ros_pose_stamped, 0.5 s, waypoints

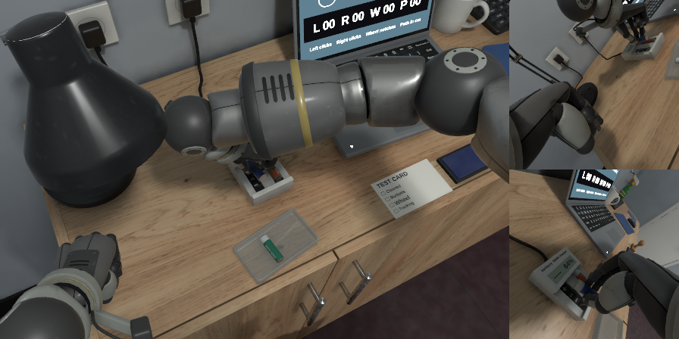R 600 -31 73, -7 -1 -100, 14 -99 0, 9, tips 13 28 104, 20 49 106, 5 50 105, -9 35 47, -18 35 43. L 495 217 127, 10 -4 -99, -93 36 -10, 0, tips 18 -37 67, 15 -40 105, 5 -37 63, -9 -34 56, -19 -33 50. Camera 258 143 684, 47 -24 -85, -42 -91 2
right_pose: {position: {x: 0.5996, y: -0.0314, z: 0.0726}, orientation: {x: 0.997, y: 0.070, z: -0.034, w: 0.003}}
right_gripper: {position: 0.0088}
right_thumb: {thumb_x: 0.0126, thumb_y: 0.0283, thumb_z: 0.1040}
right_index: {index_x: 0.0200, index_y: 0.0492, index_z: 0.1056}
right_middle: {middle_x: 0.0054, middle_y: 0.0502, middle_z: 0.1050}
right_ring: {ring_x: -0.0088, ring_y: 0.0351, ring_z: 0.0468}
right_little: {little_x: -0.0183, little_y: 0.0350, little_z: 0.0426}
left_pose: {position: {x: 0.4952, y: 0.2167, z: 0.1269}, orientation: {x: -0.564, y: 0.824, z: -0.043, w: 0.030}}
left_gripper: {position: 0.0000}
left_thumb: {thumb_x: 0.0181, thumb_y: -0.0369, thumb_z: 0.0675}
left_index: {index_x: 0.0147, index_y: -0.0399, index_z: 0.1046}
left_middle: {middle_x: 0.0050, middle_y: -0.0368, middle_z: 0.0627}
left_ring: {ring_x: -0.0086, ring_y: -0.0337, ring_z: 0.0560}
left_little: {little_x: -0.0189, little_y: -0.0325, little_z: 0.0499}

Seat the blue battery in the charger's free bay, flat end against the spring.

right_pose: {position: {x: 0.6046, y: -0.0305, z: 0.0698}, orientation: {x: 0.998, y: 0.025, z: -0.061, w: 0.001}}
right_gripper: {position: 0.0000}
right_thumb: {thumb_x: 0.0147, thumb_y: 0.0446, thumb_z: 0.0981}
right_index: {index_x: 0.0185, index_y: 0.0395, index_z: 0.1020}
right_middle: {middle_x: 0.0047, middle_y: 0.0430, middle_z: 0.1018}
right_ring: {ring_x: -0.0090, ring_y: 0.0353, ring_z: 0.0467}
right_little: {little_x: -0.0179, little_y: 0.0350, little_z: 0.0425}
left_pose: {position: {x: 0.4953, y: 0.2166, z: 0.1269}, orientation: {x: -0.564, y: 0.824, z: -0.043, w: 0.029}}
left_thumb: {thumb_x: 0.0182, thumb_y: -0.0370, thumb_z: 0.0676}
left_index: {index_x: 0.0143, index_y: -0.0394, index_z: 0.1041}
left_middle: {middle_x: 0.0049, middle_y: -0.0364, middle_z: 0.0627}
left_ring: {ring_x: -0.0086, ring_y: -0.0337, ring_z: 0.0559}
left_little: {little_x: -0.0189, little_y: -0.0325, little_z: 0.0498}
